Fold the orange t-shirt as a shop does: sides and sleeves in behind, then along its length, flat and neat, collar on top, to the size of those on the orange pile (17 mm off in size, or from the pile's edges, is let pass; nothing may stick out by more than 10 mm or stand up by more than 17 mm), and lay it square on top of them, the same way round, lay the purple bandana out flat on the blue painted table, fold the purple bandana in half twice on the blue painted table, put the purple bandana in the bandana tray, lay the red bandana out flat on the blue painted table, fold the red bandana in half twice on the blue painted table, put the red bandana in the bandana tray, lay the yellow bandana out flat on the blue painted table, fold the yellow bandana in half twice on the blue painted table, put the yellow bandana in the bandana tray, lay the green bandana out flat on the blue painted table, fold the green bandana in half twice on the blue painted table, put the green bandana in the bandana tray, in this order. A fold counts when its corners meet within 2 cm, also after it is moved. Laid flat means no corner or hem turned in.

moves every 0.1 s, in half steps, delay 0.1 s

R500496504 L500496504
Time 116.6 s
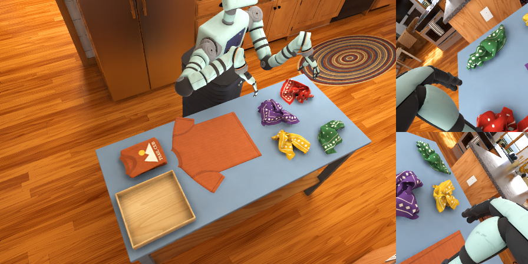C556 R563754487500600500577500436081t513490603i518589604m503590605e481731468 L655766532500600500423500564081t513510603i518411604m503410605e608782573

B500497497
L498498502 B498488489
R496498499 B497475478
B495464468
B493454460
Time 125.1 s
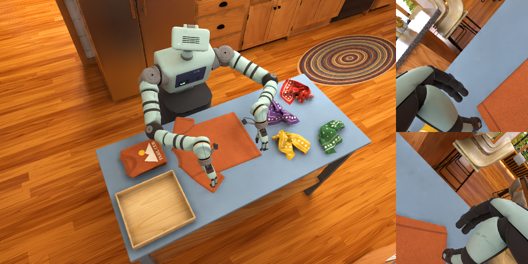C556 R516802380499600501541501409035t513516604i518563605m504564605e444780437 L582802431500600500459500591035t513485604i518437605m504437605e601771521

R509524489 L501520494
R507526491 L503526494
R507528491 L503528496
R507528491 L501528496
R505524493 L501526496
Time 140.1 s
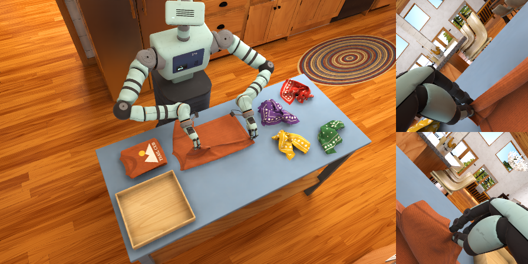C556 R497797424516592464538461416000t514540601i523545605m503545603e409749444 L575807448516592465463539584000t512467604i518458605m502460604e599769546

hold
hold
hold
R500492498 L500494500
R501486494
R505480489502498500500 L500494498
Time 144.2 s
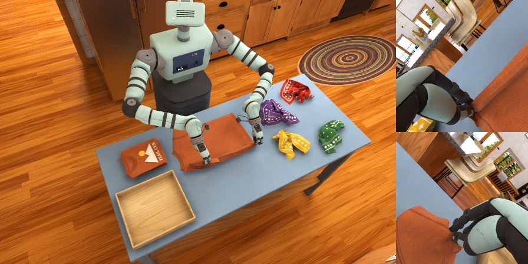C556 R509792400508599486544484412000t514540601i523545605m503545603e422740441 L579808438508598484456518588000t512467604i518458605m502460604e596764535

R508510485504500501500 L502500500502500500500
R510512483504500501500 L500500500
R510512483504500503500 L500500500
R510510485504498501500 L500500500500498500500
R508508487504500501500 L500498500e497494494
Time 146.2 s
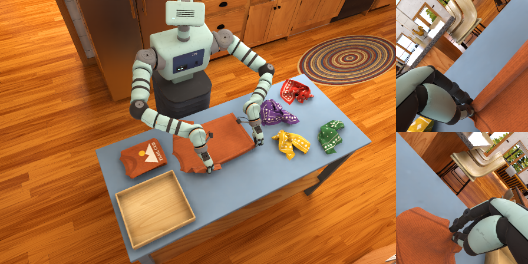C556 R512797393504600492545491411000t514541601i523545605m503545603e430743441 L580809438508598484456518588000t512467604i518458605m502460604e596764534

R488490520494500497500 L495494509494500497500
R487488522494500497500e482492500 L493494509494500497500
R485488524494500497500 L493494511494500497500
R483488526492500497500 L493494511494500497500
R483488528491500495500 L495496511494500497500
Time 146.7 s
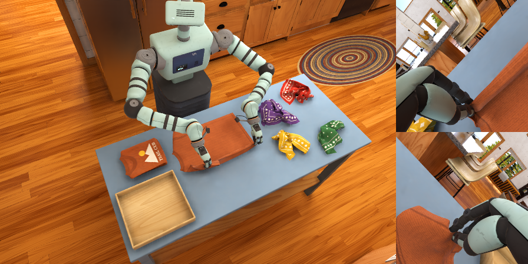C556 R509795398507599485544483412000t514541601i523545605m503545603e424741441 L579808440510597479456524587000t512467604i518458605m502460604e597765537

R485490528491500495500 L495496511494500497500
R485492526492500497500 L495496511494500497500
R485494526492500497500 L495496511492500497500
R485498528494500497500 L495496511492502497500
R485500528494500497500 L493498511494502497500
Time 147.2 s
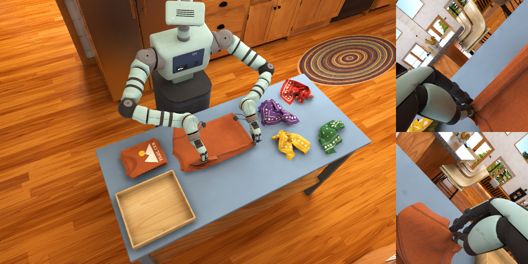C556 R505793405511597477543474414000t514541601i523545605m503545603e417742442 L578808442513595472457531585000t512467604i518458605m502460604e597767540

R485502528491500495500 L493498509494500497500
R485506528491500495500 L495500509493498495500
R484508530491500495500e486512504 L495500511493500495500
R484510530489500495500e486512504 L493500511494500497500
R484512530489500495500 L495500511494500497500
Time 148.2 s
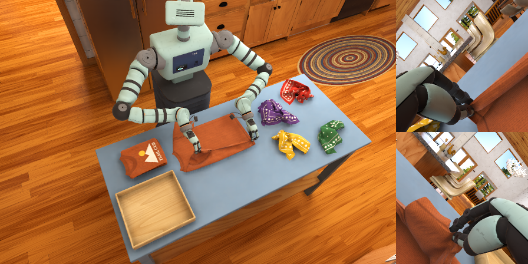C556 R498799420520590461540456420000t514541601i523545605m503545603e408751445 L576809446519590460460544580000t512467604i518458605m502460604e597773546

R487516526494500497500 L495502509494500497500
R489518524494500497500 L495502509494500497500
R489520524494500497500e499522506 L495504509494500497500
R489522524494500497500e499522506 L497506508494500497500
R491522521494500497500e499524508 L497506508494500497500
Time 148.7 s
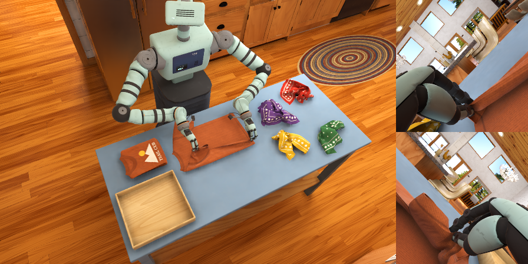C556 R495805426522586455539450423000t514541601i523545605m503545604e406758447 L575811448522586455461550577000t512467604i518458605m502460604e597776548

R490520519494500497500e499524508 L497504508494500497500
R492512515 L497502506
R495508511 L497500504498500498500
R499502506 L498498502
hold
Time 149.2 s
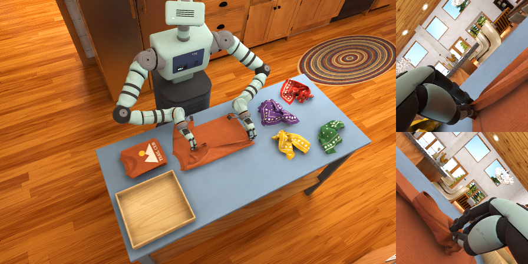C556 R493809430524584452538446425000t514541601i523545605m503545604e405763449 L574812449524584451462554575000t512467604i518458605m502460604e596778550

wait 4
L500498502
hold
hold
hold
R500494498 L500496500
R501490496 L502494498502500500500
R505482491502500502500 L502490498504500501500
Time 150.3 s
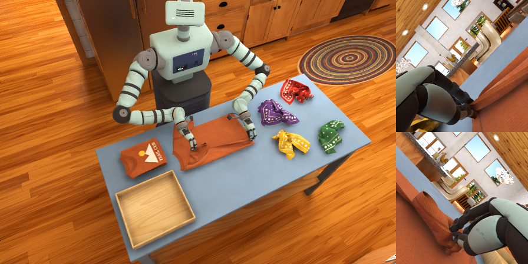C556 R493809429524584452538446425000t514541601i523545605m503545604e405763449 L574812449524584452463554575000t512467604i518458605m502460604e596778550

R508476485504502501500 L501488496504500503500
R510472481504502501500 L503488494504500503500e504484487
R511468478506500503500 L503488494506500503500e504482485
R513466476506500503500 L503486494506500503500e502484486
R513466474506500503500 L505486493506500503500
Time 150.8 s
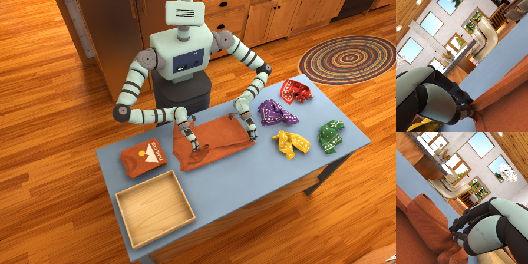C556 R496803424522587456539451422000t514541601i523545605m503545604e406757447 L575810447522587456461549578000t512467604i518458605m502460604e597775548

R513468474506500503500 L505488493506500503500
R513472476506500503500 L503490492506500503500
R513472476506500501500e513472492 L503492492506500503500
R513472474506500501500e515470492 L503490494506500503500
R515472472506500503500 L503492494506500503500
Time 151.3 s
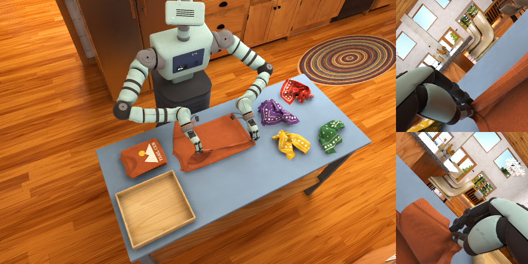C556 R500795417519590462540457419000t514541601i523545605m503545604e409749445 L577808444519591462460542581000t512467604i518458605m502460604e597771545

R517472472506500503500 L505492491506500503500
R516474470504500503500 L505492491506500503500
R516478470504500503500 L503494494506500503500
R515482472506500501500 L503494494506500501500
R513488474504500501500 L503494494504500501500
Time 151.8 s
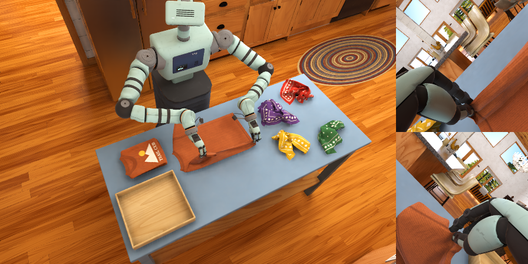C556 R504790409516593466541463417000t514541601i523545605m503545604e413743443 L578807442516593467459536583000t512467604i518458605m502460604e598769542

R515494474504500501500 L503496494504500501500
R515500474504500501500 L503498494504500501500
R513506474502500502500 L503500494504500501500
R515512472502500502500e526500497 L503500494502500502500
R515516472504500501500 L503500494502500502500
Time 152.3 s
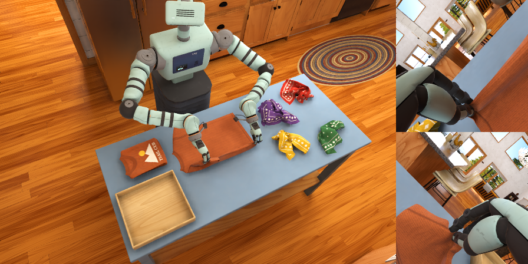C556 R509791401514595471542468415000t514541601i523545605m503545604e418743442 L579807440514595472458532585000t512467604i518458605m502460604e597767539

R515518474504500501500 L503500494504500503500
R513518474502500502500 L503502494
R511520474502500502500 L503502496502500502500
R511520476502500502500 L501502496502500502500
R512518480 L501502496502500500500
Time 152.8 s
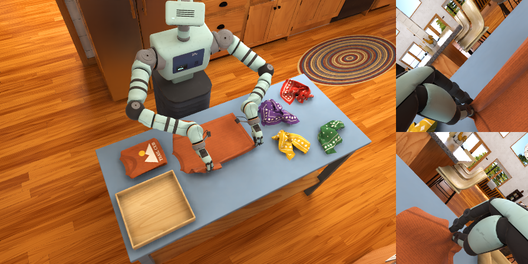C556 R512796393513596474542471414000t514541601i523545605m503545604e425745442 L580809438512596474457528586000t512467604i518458605m502460604e596767537

R508516485502500500500 L501500496502500500500
R506514487 L500500498502500502500
R505510491 L500500500
R501504496500500500500
hold
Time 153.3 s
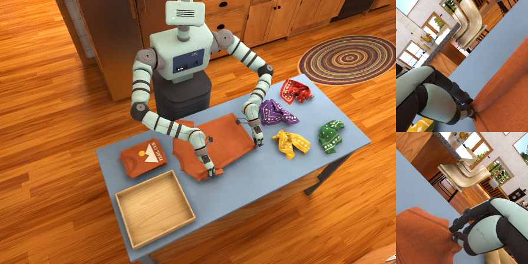C556 R515802388512596476543473414000t514541601i523545605m503545604e430748442 L581810437511597476457526586000t512467604i518458605m502460604e596766536

R500496502
hold
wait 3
R497496506
R495494509498500500500 L498496502498500498500
R492494513496500499500 L497496504496500497500
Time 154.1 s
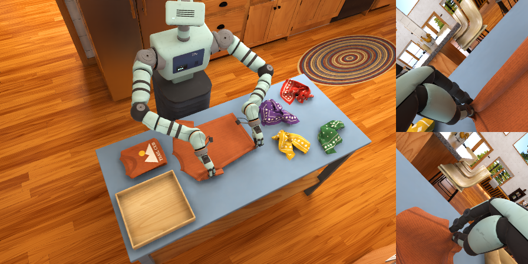C556 R515802389512596476543473414000t514541601i523545605m503545604e430748442 L581810437512596476457527586000t512467604i518458605m502460604e596766536

R488492520494500497500 L497496506494500497500
R487490526491500495500 L497496506491500495500
R485490528491500495500 L495496509491500495500
R484490530489500495500e478502501 L495498509491500495500
R484490532489500495500 L495498509489500495500
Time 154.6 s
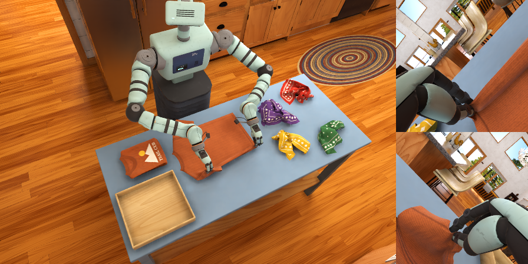C556 R512800394516594469542465416000t514541601i523545605m503545604e424749442 L580810438516594470458534584000t512467604i518458605m502460604e596769538

R482490532489500495500 L495496509489500495500e499508506
R482492532491500495500 L495496509489498495500e499506506
R484494530492500497500 L495496509491500495500
R485496528492500497500 L495498509491500495500
R485500528494500497500 L497500506492500497500
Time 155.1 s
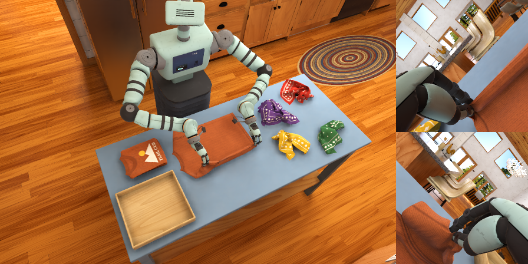C556 R508798402519590460540456420000t514541601i523545605m503545604e417751443 L579809439520590461460544580000t512467604i518458605m502460604e596771541

R485504528494500497500 L495498507494500497500
R485508528494500497500 L495498509494500497500
R484510530494500497500 L495500511494500497500
R484512530494500497500 L495500511494500497500
R485514528496500497500 L495500509494500497500
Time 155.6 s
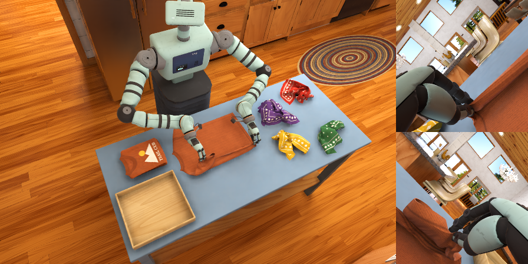C556 R504801410522586455539450423000t514541601i523545605m503545604e412755445 L578810441523587455461550577000t512467604i518458605m502460604e596774544

R487514526496500499500e493512505 L497502506496500497500
R489512522496500499500 L497502506496500497500
R492508517
R494504513498500500500 L499498504
R497500506
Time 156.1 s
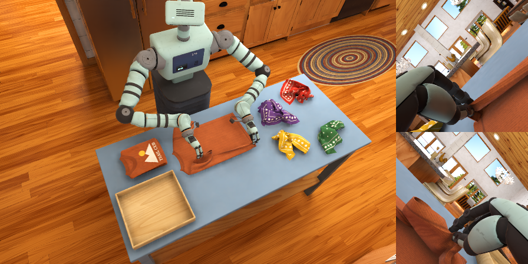C556 R501804415524584452538446425000t514541601i523545605m503545604e410759447 L578811442525584452462554575000t512467604i518458605m502460604e595776546

hold
hold
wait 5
R499498504 L499498504498500500500
R497498506
R495500511498500498500 L499496504
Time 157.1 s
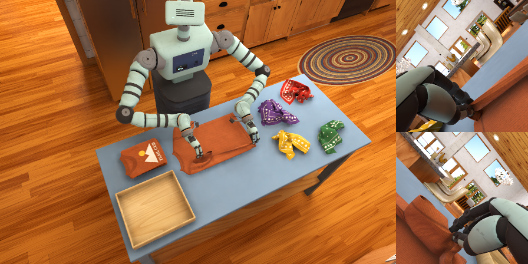C556 R501805416524584451538446425000t514541601i523545605m503545604e409760447 L577811443524584452462554575000t512467604i518458605m502460604e595776546

R494502513 L497496504
R492504515 L497498506498500498500
R492504517 L497498506
R490506519498500498500 L495498509
R490506519 L495498509498500498500
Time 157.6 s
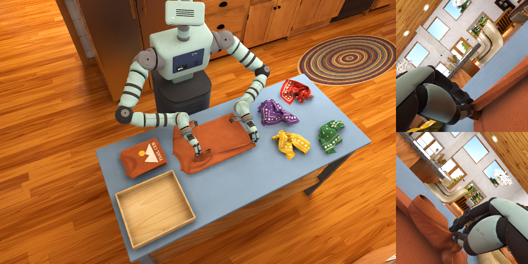C556 R499806419524583450537445426000t514541601i523545604m503545604e408762448 L577811444525583451463555575000t512467604i518458605m502460604e595777547

R490506519e496506502 L497498508
R491506521498500498500e496506502 L497500508498500500500
R490506519 L497498506498500500500
R492506517 L497498506498500498500
R492504515 L497498506
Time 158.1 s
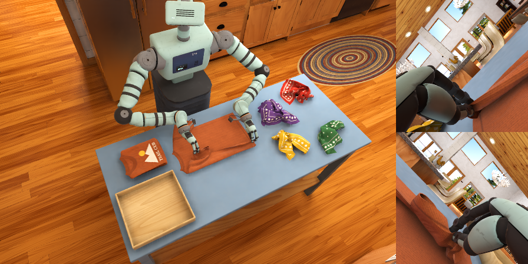C556 R496809424525582449537443426000t514541601i523545604m503545604e406765449 L576811445526582449463557574000t512467604i518458605m502460604e595778548

R494504515500500498500 L497498506498500500500
R495502511
R497500506498500500500 L498498502
L498498502
hold
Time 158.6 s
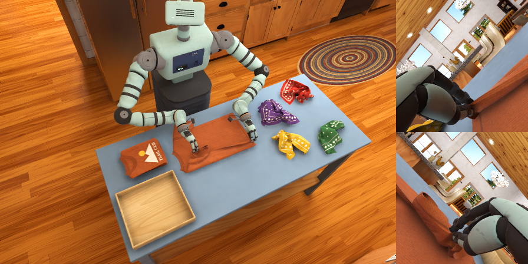C556 R495810427526582448536442427000t514541601i523545604m503545604e405767451 L576812446526582449463557573000t512467604i518458605m502460604e595779549

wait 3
R499496504
R497498506
R495500509 L499498504
R493500511
R494500513 L497500504
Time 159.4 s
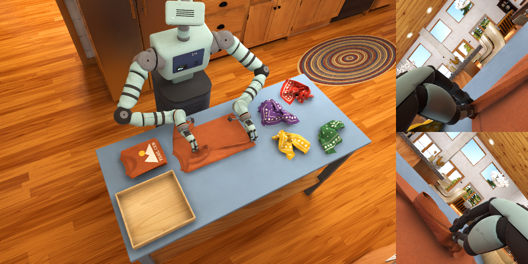C556 R495810428526582448536442427000t514541601i523545605m503545604e404768451 L576812446526582449463557573000t512467604i518458605m502460604e595779550

R494502513 L497500504
R495502511 L499498506
R495500511 L499498506t504473486
R495498509t501510495i494491495m501498499 Lt503481491i498512494m502502498
R497498506t499494501i495502499m500506501 L497496504t502498498i499496500m501493500
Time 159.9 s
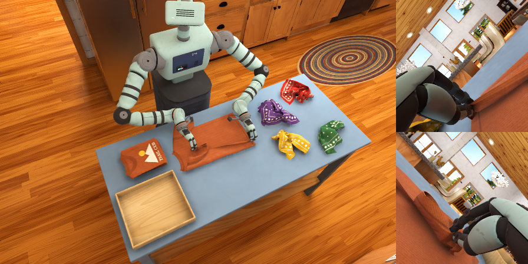C556 R493811431526582448536442427000t514541601i523545605m503545604e403769452 L575813447526582449463557573000t512467604i518458605m502460604e595780550

R497500506t499483503i496510500m500511501 L497496504t501510500i500487500m501485501
Rt500479504i498510501m500511501 L497496504t500513501i498485500m501485501
R497498504t500481503i498509501m500509501 L497496506t500514501i499486499m501487501
R497498506t500492501i499504501m500503501 L497498506t500507501i499493500m500495501
Rt500498500i500501500e504496498 L497498506t500502500i500499500
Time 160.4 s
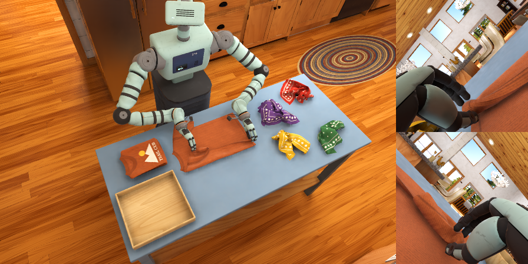C556 R493812432526582448536442427023t513521605i518557605m503558605e403770453 L575812448526582449463558573023t513478605i518443605m504443605e595780551

R499498506t500501500 L497498506t500499500
R497498506 L497498506
R495496509t500501500 L497498508
R495496511 L495496511e504496501
R494496513 L494496513
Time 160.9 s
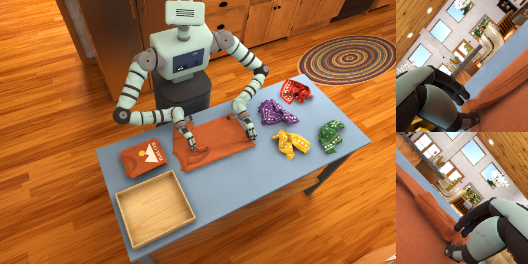C556 R492812433526582448536442427023t513521605i518557605m503557606e403770453 L574813450526582449463557573022t513478605i518443605m503443606e595780552

R492496517 L492496517
R490498519 L490496519
R489496524 L489496522
R487496524 L489496524
R489496524e497504504 L489496524
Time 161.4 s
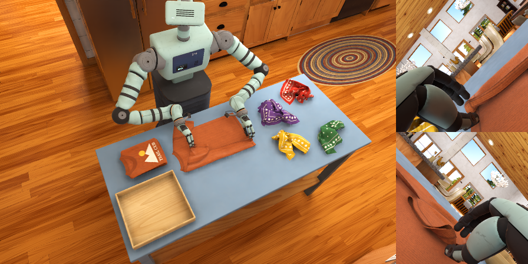C556 R489812438526582448536442427023t513522605i518557605m503557606e401772454 L571812455526582449463558573022t513478605i518443605m503443606e595781555

R489496524e496502502 L487498524
R489496522 L489498524
R490496519 L489496522
R492490517504500501500 L491492521504500501500
R494482513511500505500 L493484521508500503500e508488503
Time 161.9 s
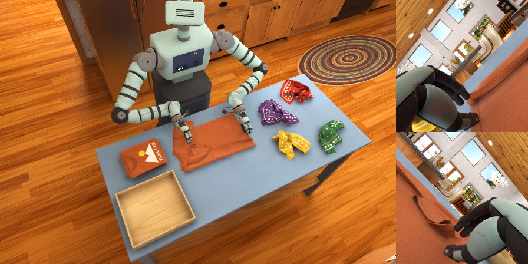C556 R487811444526582449537443427023t513522605i518557605m503557606e399773456 L568812461526582449463557573022t513478605i518443605m503443606e595783559

R493474511515500508500 L493476521513500506500e514480500
R493466511519500510500 L495470521517500510500
R495460511526500513500 L495464521522500511500
R495458511528500515500 L495462521524500511500
R495458511526500513500 L496464519524500511500
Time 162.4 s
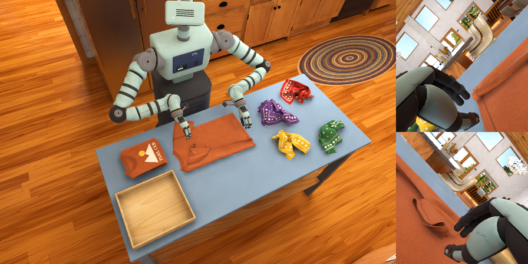C556 R485803447518592466541461417023t513522605i518557605m503557606e398769454 L567805467518591463459542581022t513478605i518443605m503443606e598778559

R497462508524500511500e508478487 L498466516519502510500
R499472506517500510500e507486491 L498472512515502506500
R499480504511500507500 L497482508511500505500
hold
L498496502
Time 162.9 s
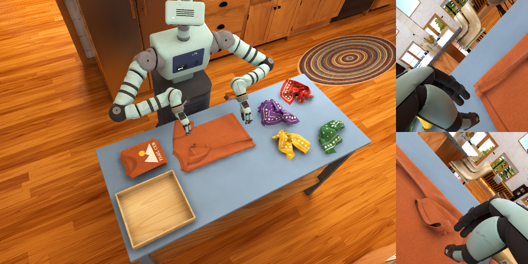C556 R484796449510598481544479413023t513522605i518557605m503557606e400763451 L566799470512596476457527586022t513478605i518443605m503443606e601772557

R498498502
hold
R498496502 L500496502
R498484502e498518514 L500484502e485518506
R500466504e498532532 L498466502e463534513
R499456504e499528542 L496454502e449534514
R499456504e502526546 L499456504e441530513
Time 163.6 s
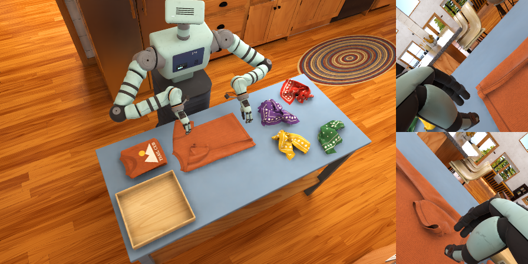C556 R484793449510598482544479413023t513522605i518557605m503557606e399766454 L566795470511596476457526587022t513478605i518443605m503443606e597775558

R498468502e506532550 L498468502e437534512
R500486500e510548549 Le436544506
Re512544535 Le456540501
R500500500500500500500 L502502500
hold
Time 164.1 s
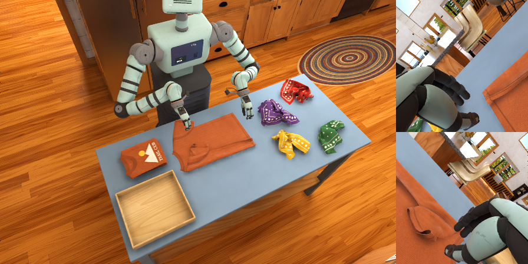C556 R484786449509598482544479412023t513522605i518557605m503557606e401775466 L566789470511597476457526587022t513478605i518443605m503443606e582785561

L500496502500500500500
hold
L496494502e524476497
Le554442495
Le567420492
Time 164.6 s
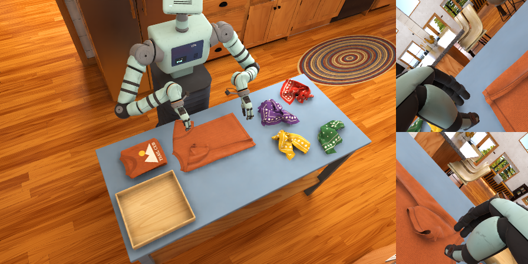C556 R484786449509598482544479412023t513522605i518557605m503557606e401776466 L566789470512597476457526587022t513478605i518443605m503443606e584783561

Le563410490
Le555408487
Le544408482
Le532424484
L500496502
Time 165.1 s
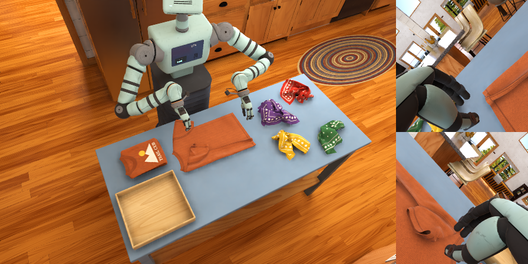C556 R484786449509598482544479412023t513522605i518557605m503557606e401776466 L566789470512596476457527586022t513478605i518443605m503443606e600760557

hold
hold
Re499492494
Re491458473 L498496502
Re486422453
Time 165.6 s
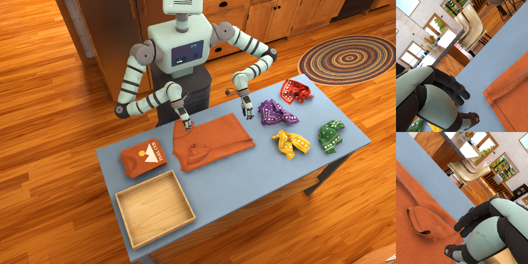C556 R484786449509598482544479412023t513522605i518557605m503557606e401775466 L566789470511597477457526587022t513478605i518443605m503443606e602755557

Re488406449
Re494406454
Re501408462
R500496502e508410467
Re507434479
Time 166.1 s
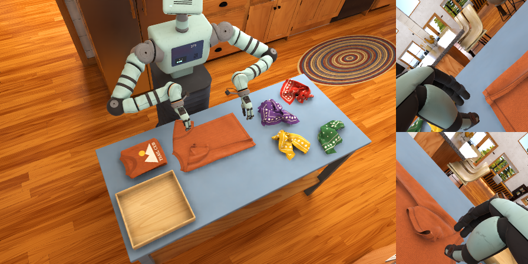C556 R484786449510598481544479413023t513522605i518557605m503557606e399752453 L566789470511597477457526587022t513478605i518443605m503443606e602755557

R498496500
hold
hold
hold
B497497500
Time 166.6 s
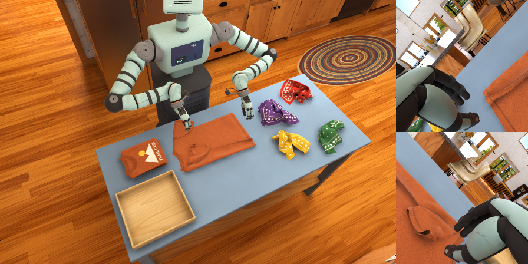C556 R484786449510598482544479412023t513522605i518557605m503557606e399744451 L566789470511597477457526587022t513478605i518443605m503443606e601755557

B489489501
B480480502
B475475503
B478478502
B487487501
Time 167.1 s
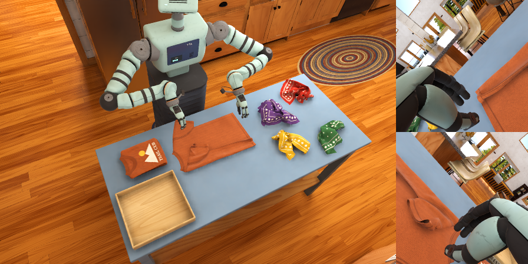C556 R475786452509598482544479413023t513522605i518557605m503557606e390743454 L557789474511597477457526586022t513478605i518443605m503443606e591755561

hold
hold
R518500498
hold
hold
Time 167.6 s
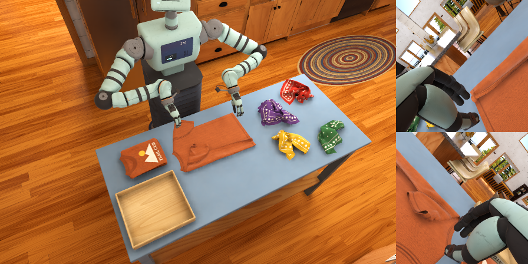C556 R472787453509598482545480413023t513522605i518557605m503557606e386744455 L554790475511597477456526586022t513478605i518443605m503443606e587755563

hold
hold
hold
hold
R509502495t500501500i500499500m500498500 L502500504t500499500i500501500m500501500
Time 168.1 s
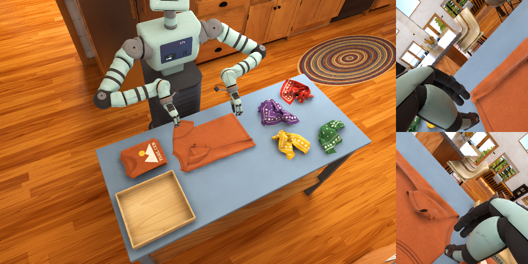C556 R470786454510598482544479413023t513522605i518557605m503557606e386744455 L552789476512596477457526586022t513478605i518443605m503443606e587755562

R515506490t500505500i500495500m500494500 L499498508502500500500t500496499i500502499m500502499
R526510481502500502500 L499500510504500501500t500499500i500501500m500501500
R538516469504500501500t500505500i500495500m500494500 L499504512504500503500
R550524462504500501500t500505500i500495500m500494500 L502508516504500503500
R555528457504500501500t500504500i500495500m500494500 L504510520506500503500
